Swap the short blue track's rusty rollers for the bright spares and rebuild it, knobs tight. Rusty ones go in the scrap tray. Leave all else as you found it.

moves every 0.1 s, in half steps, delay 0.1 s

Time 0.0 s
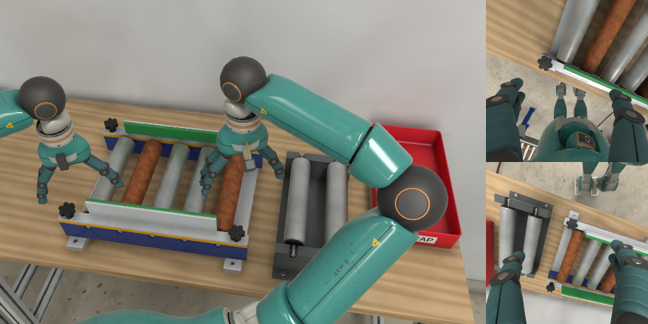C548 R500660388500600499402500479126t500425646i512574647m488574647e559618346 L418672392500600501598500521126t500575645i512426647m488426647e355627354

hold
B502501495
B509504482
B517507465
B525510450
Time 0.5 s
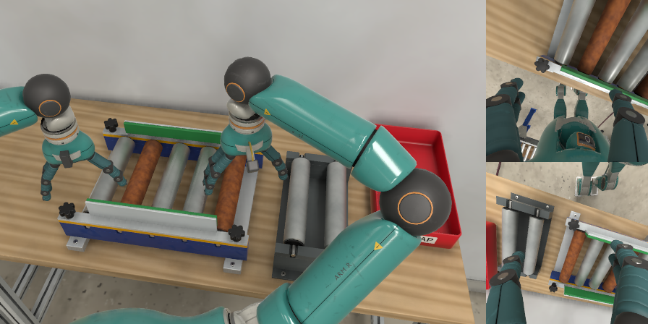C548 R503659388500600500401500484126t500425646i512574647m488574647e560618344 L422672396500600501599500516126t500575645i512426647m488426647e356626362

B530511439
B533512434
B533512433
B531511438
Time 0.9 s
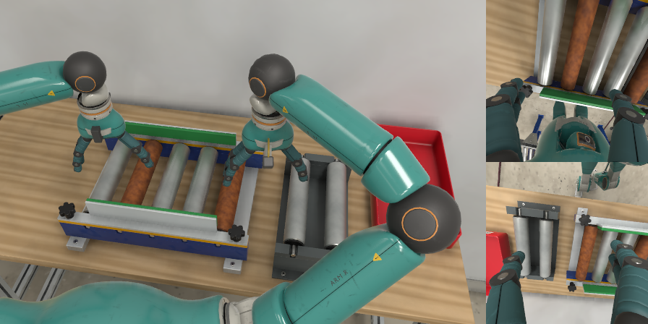C548 R515660390500600499400500505126t500425646i512574647m488574647e561618335 L437672415500600500600500495126t500575645i512426647m488426647e365626392

B526510448
B518507463
B509504480
hold
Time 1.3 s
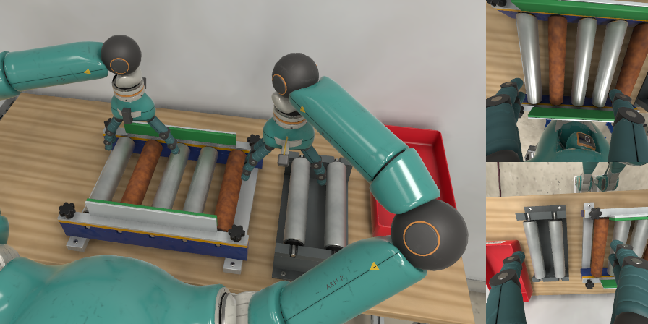C548 R521660391500600499401500515126t500425646i512574647m488574647e561618330 L446672423500600500599500485126t500575645i512426647m488426647e373627410

hold
hold
hold
hold
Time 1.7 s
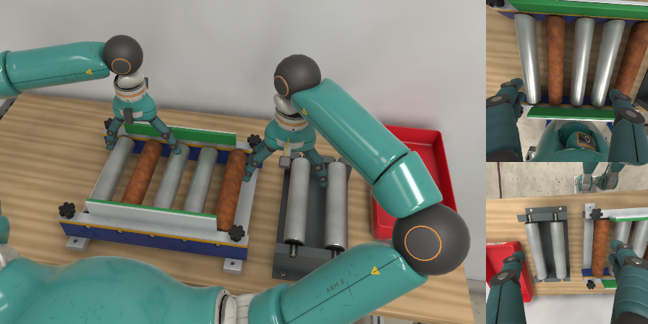C548 R521660390500600499401500515126t500425646i512574647m488574647e561618330 L446672422500600501599500485126t500575645i512426647m488426647e373626410

hold
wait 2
R496502500500498502500
R492502499498496506500
R486504495499494510500e502500496
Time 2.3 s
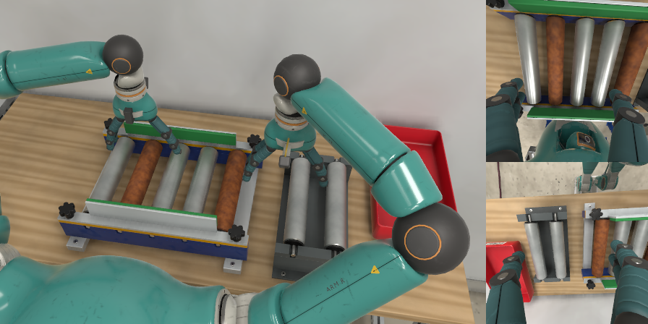C548 R520660390499600499401499514126t500425646i512574647m488574647e561618330 L446672422500600501599500485126t500575645i512426647m488426647e373627410

R477506494499492514500e501500492
R471506492499490518500e501500492
R465506492498488522500e503502492
R457504491500488526500e503502490
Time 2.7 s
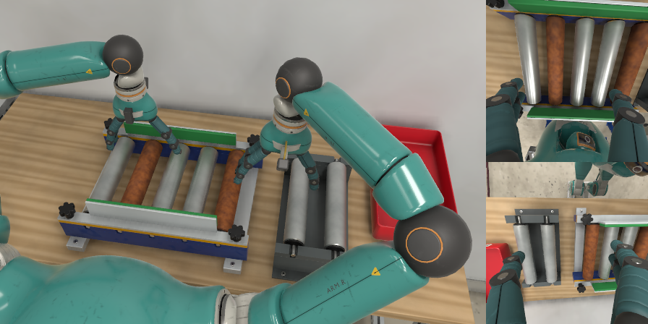C548 R515661389487599498401488508126t500425646i512574647m488574647e562618328 L446672422500600501599500485126t500575645i512426647m488426647e373626410

R451504489500488532500e505504488
R447498490501486536500e507506487
R445494490503486540500e507506487
R439488490503490544500e507506485
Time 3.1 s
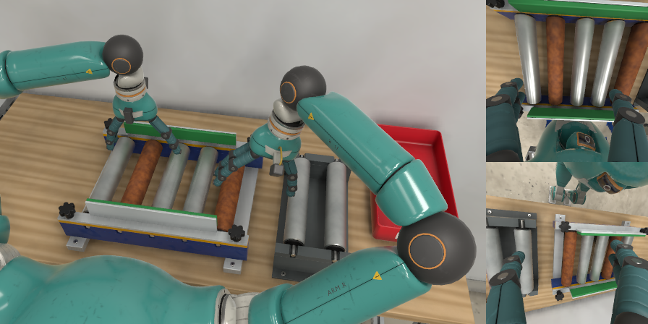C548 R503661386464593496407464498126t500425646i512574647m488574647e563619326 L446672422500600501599500485126t500575645i512426647m488426647e373627410

R437480492505492548500e509508485
R438472498508494550500e509510483
R440464502510498551500e509510483
R444456508510502553500e511510483
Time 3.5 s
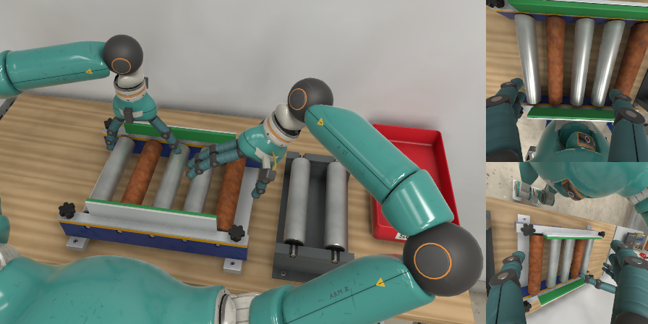C548 R489656386434575497425434491126t500425646i512574647m488574647e564620322 L446672422500600501599500485126t500575645i512426647m488426647e373627410

R453448517512508555500e513512483
R464444527512516557500e513514481
R475442536512522555500e513516481
R489442547512530553500e515518483
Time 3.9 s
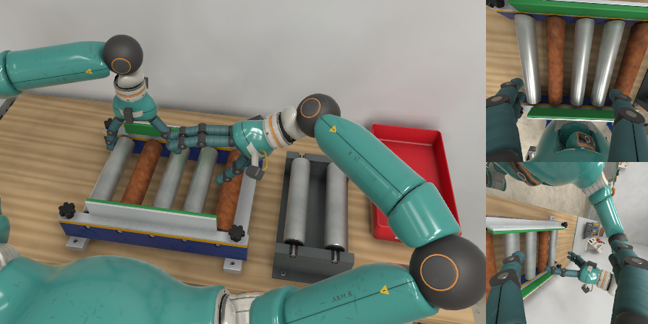C548 R479643390410542509457410489126t500425646i512574647m488574647e566623318 L446672422500600501599500485126t500575645i512426647m488426647e373627410

R506444556510536551500e515520483
R525450564503542548500e515522483
R541462573497550544500e517524485
R556476576491554541500e519526487
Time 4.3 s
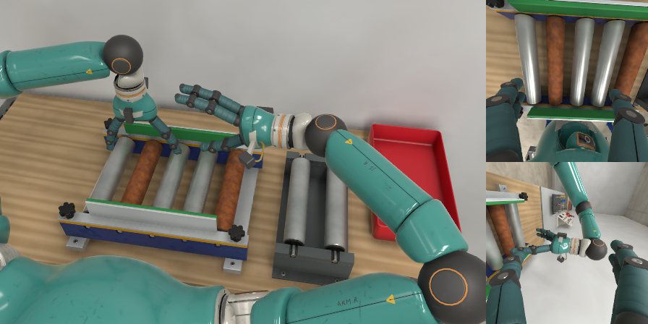C548 R482631404408508537489401493126t500425646i512574647m488574647e570627315 L446672422500600501599500485126t500575645i512426647m488426647e373627410

R568500575482554533500e519530491
R573526571474554528500e520532493
R575550563464552525500e522534496
R566572549455546519500e524536502
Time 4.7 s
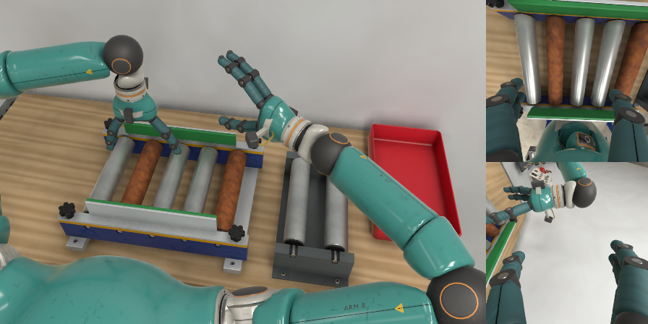C548 R497633421430497571512401508126t500425646i512574647m488574647e574634313 L446672422500600501599500485126t500575645i512426647m488426647e373626410

R551580536447538518500e525540512
R532574524443528518500e524542524
R515558515445520520500e523538534
R496548504447514520500e521538547
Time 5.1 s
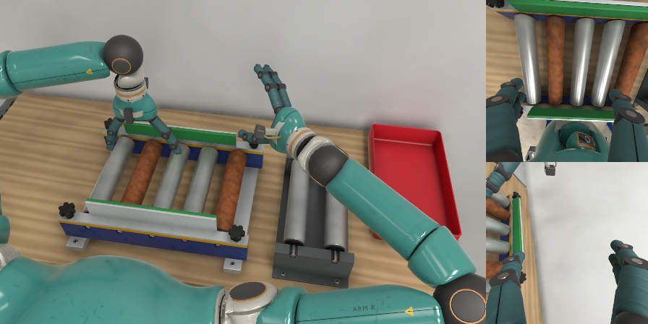C548 R506650428448520583531414540126t500425646i512574647m488574647e579642318 L446672422500600501599500485126t500575645i512426647m488426647e373627410

R482544495447510516500
R471544484447504510500
R464542475446500504500
R461538465450498498500e501510564
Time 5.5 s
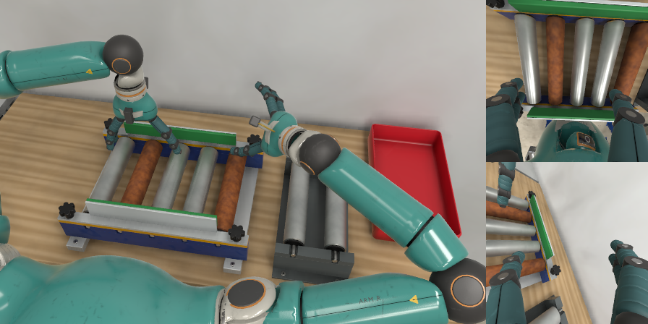C548 R502661425449546573541439568126t500425646i512574647m488574647e582648331 L446672422500600501599500485126t500575645i512426647m488426647e373627410

R461538455451496493500e492494559
R462532445453492487500e488488557
R470528440455492483500e486488557
R478522439458492479500e482484555
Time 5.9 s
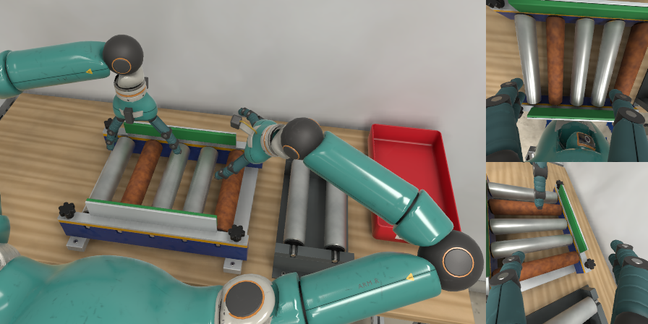C548 R493669412452575546534467588126t500425646i512574647m488574647e579646343 L446672422500600501599500485126t500575645i512426647m488426647e373627410

R484518439462492477500e480478550
R490512439466492474500e479474544
R498506440470492472500e479472538
R504504444474492472500e476474534
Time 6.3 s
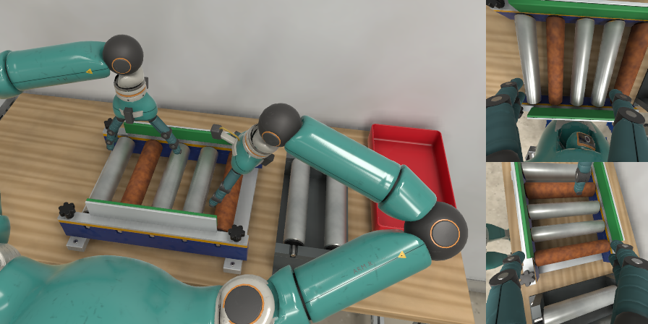C548 R491672400464590525525483595126t500425646i512574647m488574647e575641352 L446672422500600501599500485126t500575645i512426647m488426647e373626410

R508500449478494472500e476474530
R511496455480494473500e476474526
R511492461484494475500e478474522
R512492465486496477500e479476518
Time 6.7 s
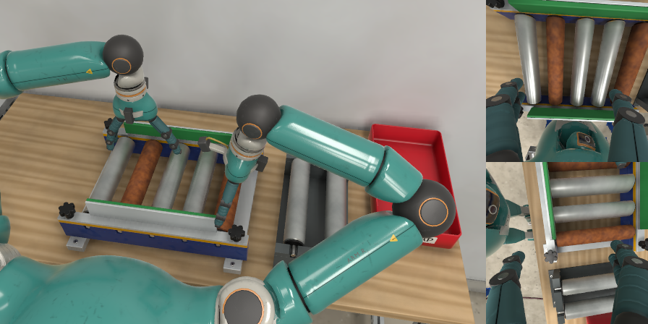C548 R494672389482598509518494598126t500425646i512574647m488574647e570635357 L446672422500600501599500485126t500575645i512426647m488426647e373627410

R512492471489498481500e483480513
R510492477491498483500e485482511
R509494483493498486500
R507496487495498490500
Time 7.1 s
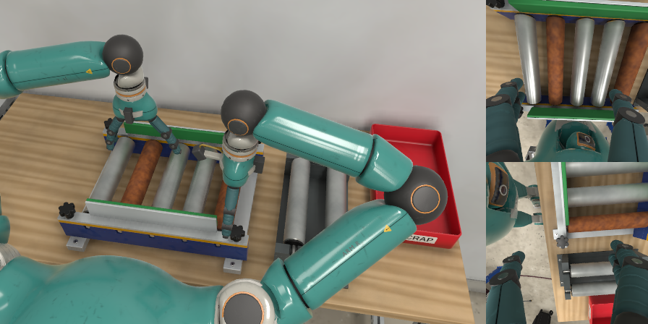C548 R497670383496600501516499599126t500425646i512574647m488574647e567632360 L446672422500600501599500485126t500575645i512426647m488426647e373627410

R503496492498498494500
hold
R500500500
hold
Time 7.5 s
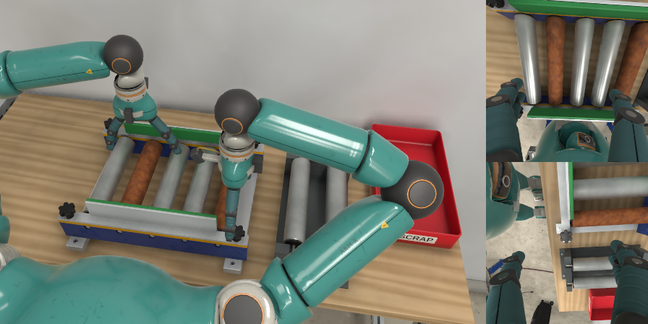C548 R498669381500600500515500599126t500425646i512574647m488574647e566631360 L446672422500600501599500485126t500575645i512426647m488426647e373627410

hold
Rt500502500i500498500m500498500 L487500491500514500500t500497500i500503500m500503500
Rt500511500i500489500m500489500 L473498482500530500500t500489500i500511500m500511500
Rt500512500i500488500m500488500 L458498475500544500500t500488500i500512500m500512500
Rt500511500i500489500m500489500 L450496468500554500500t500490500i500511500m500511500
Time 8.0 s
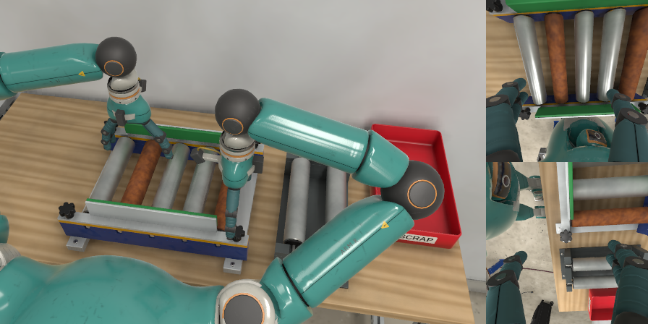C548 R498669381500600500515500599113t500434646i512564647m488564647e566631360 L440672419500600501594500466113t500566646i512436647m488436647e367628409

Rt500508499i500490499m500490499 L445496464500558500500t500492500i500511500m500511500
Rt500506500i500489500m500489500 L445496464498560500500t500494500i500511500m500511500e447510484
Rt500505500i500489500m500489500 L445496464498560500500t500494500i500511500m500511500e449510482
Rt500506500i500488500m500488500 L443496464498560500500t500494500i500511500m500511500e448512480
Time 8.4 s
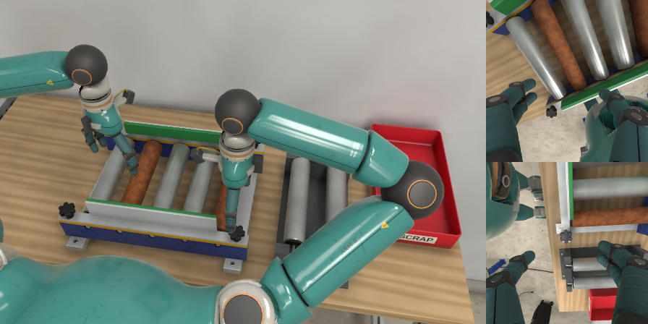C548 R498669381500600500515500599092t500443646i512552647m488552647e566631360 L429671411501600500570500429092t500557646i512448647m488448647e356630406

Rt500507500i500489500m500489500 L443498466500560500500t500493500i500511500m500511500
Rt500508500i500488500m500488500 L445498466500560500500t500492500i500511500m500511500
Rt500509500i500495500m500495500 L445498464498560502500t500492500i500505500m500505500
Rt500509500i500495500m500495500 L445496464498560502500t500491500i500505500m500505500
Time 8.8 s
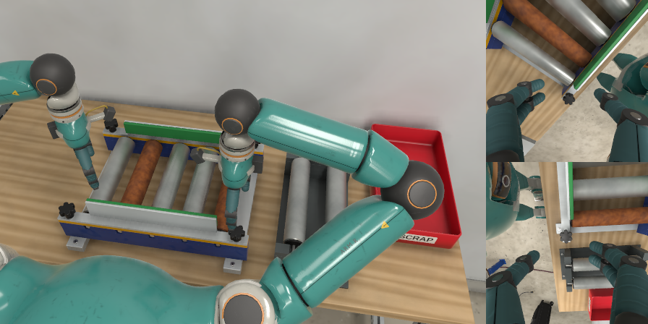C548 R498669381500600500515500599069t500453646i512539647m488539647e566631360 L415670402500600500527500404070t500547646i512460647m488460647e345634401

Rt500509500i500497500m500497500 L445496466500558500500t500491500i500504500m500504500e452514467
Rt500508500i500497500m500497500 L448496468500556500500t500491500e453510463
Rt500502499i500495499m500495499 L458498473498546500500t500498499i500505499m500505499
Rt500511498i500488498m500488498 L470498480498532502500t500489498i500512498m500512498
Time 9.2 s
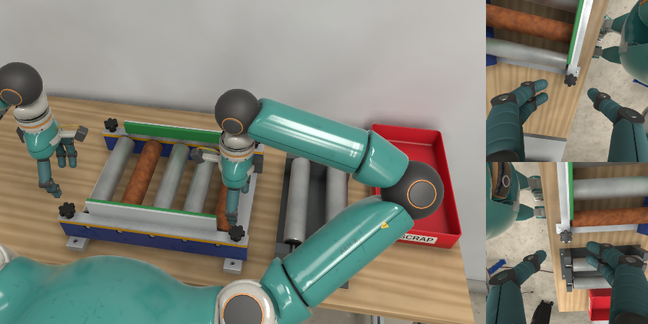C548 R498669381500600500515500599058t500461646i512536647m488536647e566631360 L406670396501600500493500400058t500539646i512464647m488464647e335637394

Rt500504500i500498500m500498500 L485500491498516502500t500496499i500503499m500503499
Rt500501501i500503501m500503501 Lt500499500i500497500m500497500
Rt500497501i500506501m500506501 L500500500500500500500i500494501m500494501
hold
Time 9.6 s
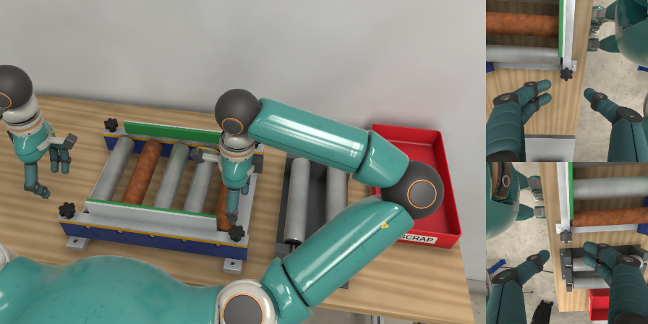C548 R498669382500600500515500599054t500463646i512535647m488535647e566631360 L404670395500600500485500401054t500536645i512465646m488465646e334637393

R500502500
R500512500e499526518 L502512502e510534527
R500530502e499558538 L502530502498500500500e524576556
R500546504498500500500e499578546 L500544504e531600566
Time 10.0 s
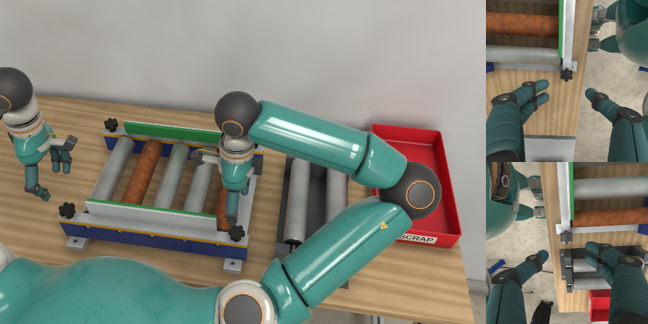C548 R498673381500600500514500599056t500463646i512536647m488536647e567637364 L404673395500600500485500401055t500537645i512465647m488465647e336645398

R500550502e497578542 L500548504e521584545
R500548498e497574538 L500550500e510562521
R500542496e494566532 L500542496e503544510
R500530498e492556529 L500530496e507536510
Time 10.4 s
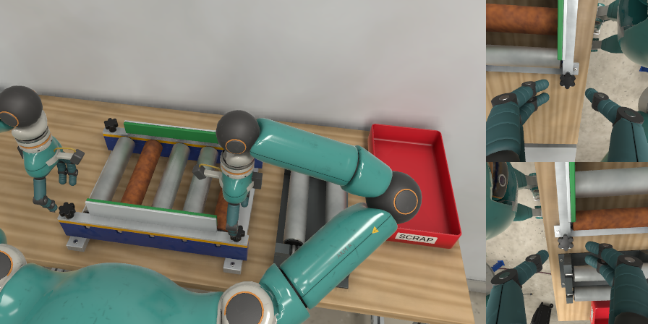C548 R498683382500600500514500599056t500463646i512536647m488536647e566653372 L404683395500600499486499401055t500537645i512465647m488465647e338660405

Re492534523 L500512498502500500500e506520506
hold
R500500498
hold
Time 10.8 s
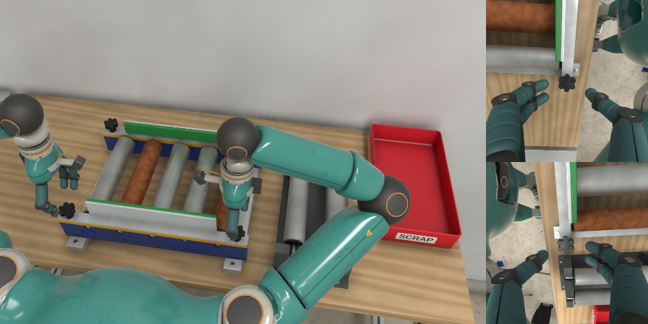C548 R498685381500600500514500599056t500463646i512536647m488536647e565657375 L404684395501600500486500401055t500537645i512465647m488465647e339662405

hold
R502516504502500500500e505500492 L498518504e491500489
R502534506e513502483 L499534508500500502500e479500481
R502546506e513508485 L499544510e476500478
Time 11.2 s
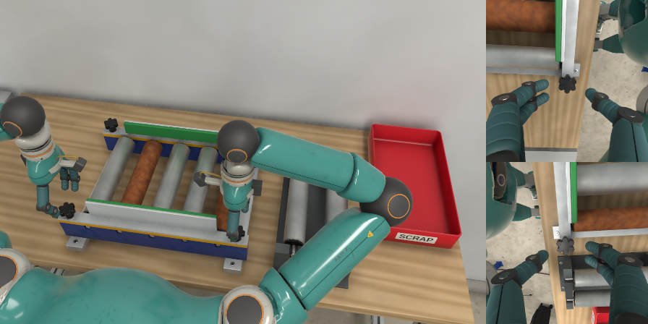C548 R498688382500600500514500599056t500463646i512536647m488536647e567658373 L404688396500600500486500401055t500537645i512465647m488465647e337662403

R503546508500500500500 L501546512e478500479
R503532514 L501532518
R506514522 L504514522
R516502525 L516502523
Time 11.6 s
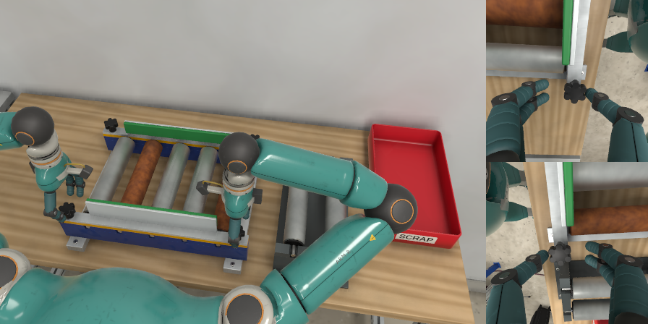C548 R499695385500600500514500599059t500460646i512536647m488536647e568661372 L404695400499600500485500401059t500540645i512465647m488465647e335663402

R528500524 L528500524e526496522
R530500524t500505500 L532500524t500494500e523488516
R526500522t500508499 L526500524t500490500e521490513
R514500523t500510499 L514500525t500488500e511498509
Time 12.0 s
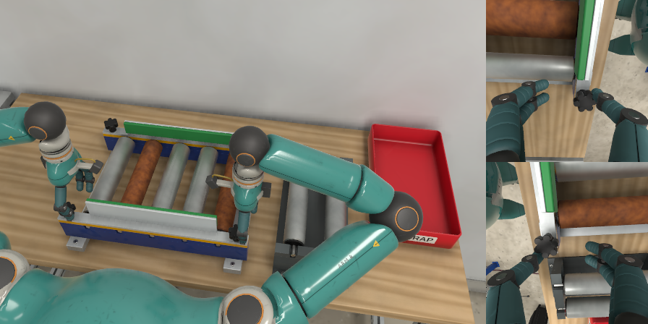C548 R504695388500600500514500599061t500458646i512536647m488536647e571663369 L410695403499600500485500401063t500545646i512465647m488465647e339662405

R504500524t500509499 L502500524t500487499
R493500521t500508499 L490500523t500487499
R483500517 L481502519t500490499
R475498514e485488517 L473500512
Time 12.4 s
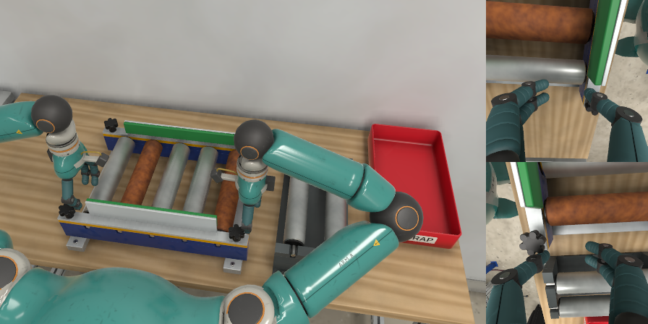C548 R504695393500600500514500599052t500467645i512536647m488536647e570663371 L409695408500600500486500401050t500532645i512465647m488465647e339663405

R469498508e481480517 L468500506t500499500
R466498498t500497501e479480518 L468500500t500502500
R465498492t500493501e479488522 L468500494t500506500
R469500484t500490502 L471500486t500508501
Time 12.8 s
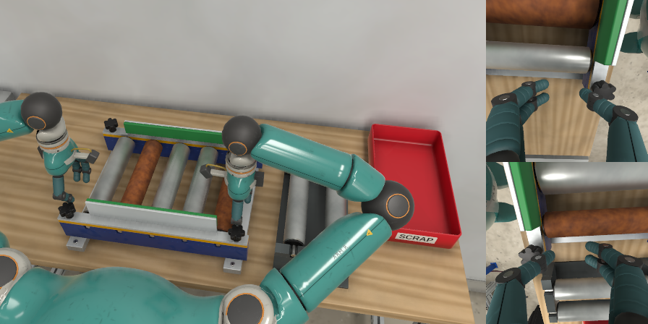C548 R498695394500600500514500599045t500474644i512536647m488536647e566660375 L403695409500600500486500401046t500528644i512465647m488465647e334663401

R474502480t500487502 L477500482t500510501
R486502477t500485502 L484500477t500510501
R496502476t500485502 L494500476t500510501
R508502475t500485501 L506500477t500509501
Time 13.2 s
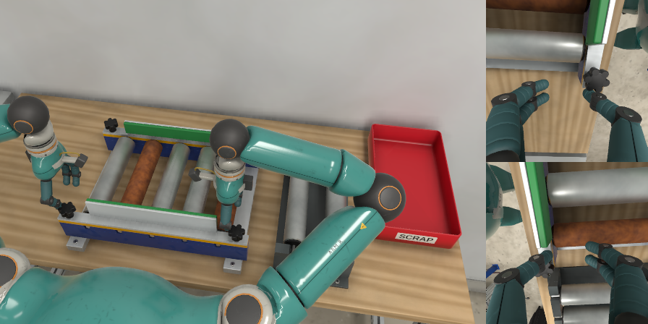C548 R493695391500600500515500599053t500466645i512536647m488536647e564659377 L399695405499600500485500401053t500535645i512465647m488465647e330663397

R518500477500500498500t500488501 L517498481
R527500484 L525498486t500505501
R531500492t500498500 L531498492
R534500498t500502500 L536498499t500498500
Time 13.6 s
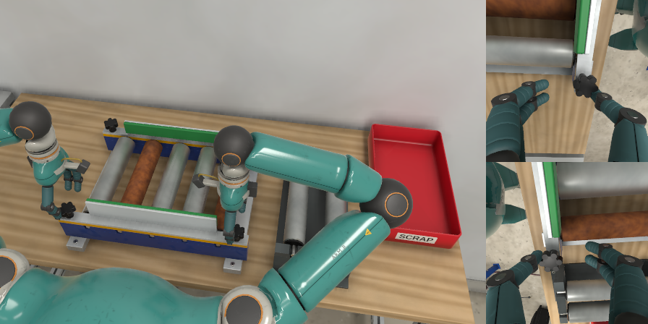C548 R498695387500600500515500599066t500453646i512536647m488536647e567659372 L403695402499600500485500401064t500545646i512465647m488465647e333662400

R534500504t500505500 L536500505t500494500
R531500512t500508500 L531500514t500491500
R525500516t500509500 L523500518t500488499
R516500521t500510499 L514500523t500486499
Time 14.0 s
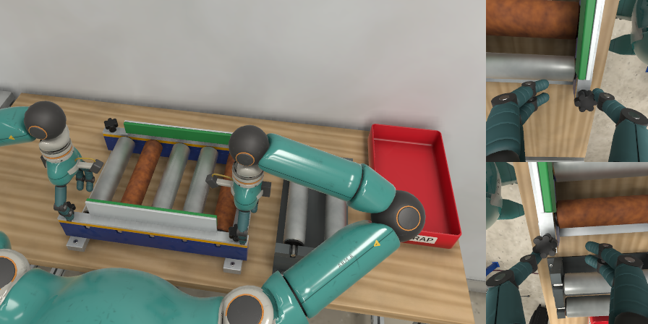C548 R504695389500600500515500599063t500456646i512536647m488536647e571661368 L409695403499600500485500401065t500547646i512465647m488465647e339662406

R504500522t500510499 L504500524t500485499e504498502
R493500521t500509499 L492500523t500485499e491494491
R483498517t500508499 L481498519t500488499e483496485
R473498514 L473498514e476492476
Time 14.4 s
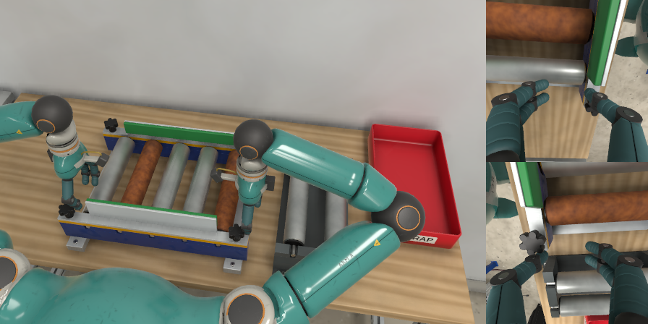C548 R504695393501600500514500599051t500467645i512536647m488536647e570661370 L409694408500600500486500401049t500530645i512465647m488465647e339662405

R467498508 L469500508t500498499e472494472
R464498499t500498501 L466500500t500502500
R465500492t500494501 L467500492t500505501
R469502486t500490502 L471500486t500507501
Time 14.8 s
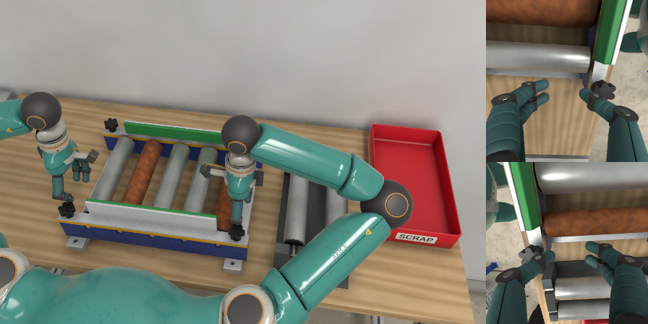C548 R498694394501600500515500599045t500474644i512536647m488536647e566660376 L403694408500600500486500401046t500527644i512465647m488465647e333661399

R476502480t500487502 L477500482t500509501
R486500475t500486502 L486500479t500511501
R496500474t500485502 L496500478t500511501
R506502475t500485502 L506500477t500510501
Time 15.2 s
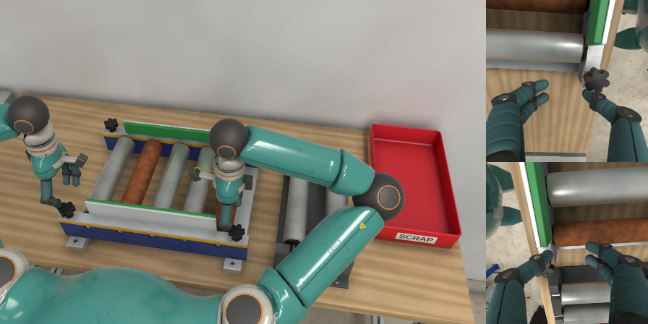C548 R494694391500600500515499599051t500467645i512536647m488536647e564659377 L399694405499600500485500401053t500534645i512465647m488465647e330661396

R519502479t500487501 L517498481t500508501
R529500484t500492500 L525498486
R531500492 L531498492t500502501
R534500498t500502500 L536498499t500498501
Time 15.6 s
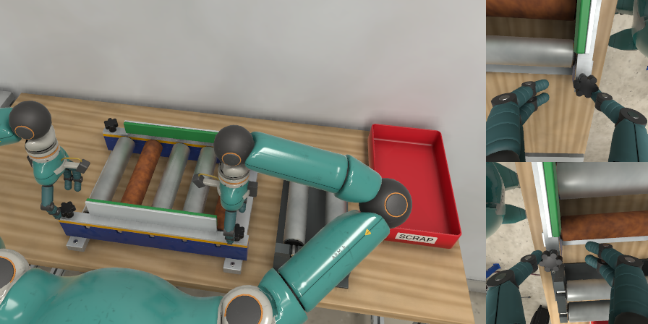C548 R499694387500600500515499599066t500452646i512536647m488536647e567659373 L404694402499600500485500401065t500546646i512465647m488465647e333660399

R534500504t500505500 L536500505t500494500
R531500510t500508500 L531500514t500491500
R523500514t500510500 L523500518t500488499
R513500511t500510499 L513500513t500486499
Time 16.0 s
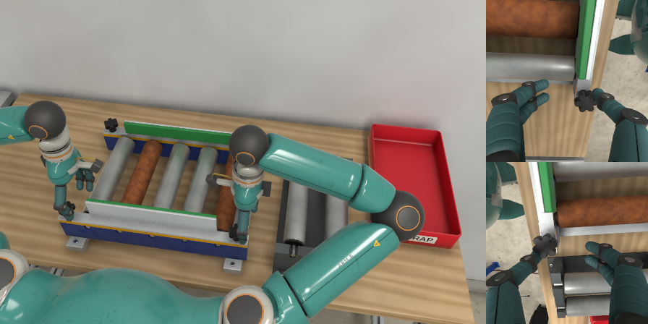C548 R504694388500600500515500599063t500456646i512536647m488536647e571661368 L409694403499600500485500401065t500547646i512465647m488465647e339660404

R505500508t500510499 Lt500485499
Rt500509499 Lt500486499
R498500502t500508499 Lt500487499
L496500506t500489498
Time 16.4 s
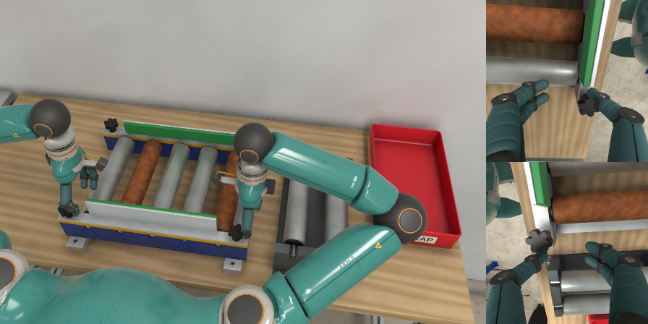C548 R505695389501600500515500599055t500463645i512536647m488536647e571661368 L410694403500600500486500401056t500537646i512465647m488465647e339660405

hold
hold
Rt500502500 Lt500497500
Lt500500501
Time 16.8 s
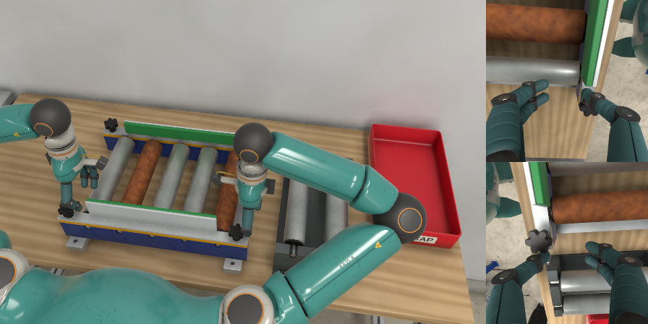C548 R505695389501600500514500599053t500465645i512536647m488536647e571661368 L410694404500600500486500401048t500530644i512465647m488465647e339660405

Rt500501500 Lt500502501
R496500502 L496500502t500504501
R497500510t500500501 L497500508t500505500
R497498516 L495500514t500506500e496498496
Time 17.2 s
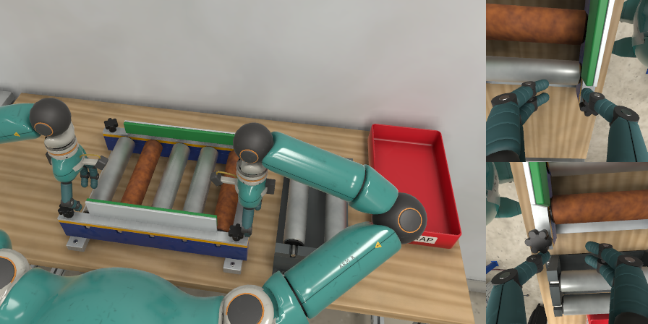C548 R505695390501600500515500599054t500465645i512536647m488536647e571661368 L410694405500600500486500401051t500532645i512465647m488465647e340660405

R491498519t500500501 L489500519t500505500
R483500515t500501500 L483500515t500504500
R473500512t500500499 L473500512t500504500
R466500506 L464500507
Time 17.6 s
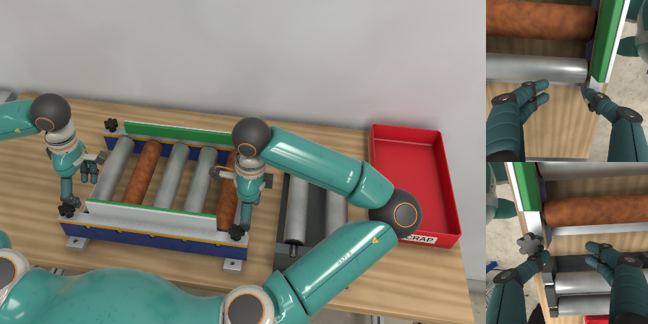C548 R502695394501600500514500599050t500469645i512536647m488536647e569661372 L408694409500600500486500401051t500533644i512465647m488465647e338661403

R460498499t500496500e480488524 L460500497t500506501
R461500489t500492501 L461500489t500509502
R469500482t500489502 L469502482t500511502
R478502478t500487502 L478502478t500513502
